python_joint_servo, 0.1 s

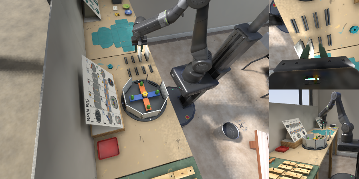R joints 33 33 92 0 55 -110, 408 -304 167, 0 1 -100, 97 -22 0, 32. Torso joints 522. Base. Camera 692 405 917, -17 -45 -88, -95 31 2
arm.servo_j([0.577, 0.576, 1.611, 0.004, 0.959, -1.923])
arm.gripper.move(0.032)
torso.move(0.522)
base.move(0.000, 0.000, 0.000)

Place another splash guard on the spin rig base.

arm.servo_j([0.663, 0.593, 1.606, 0.000, 0.939, -2.095])
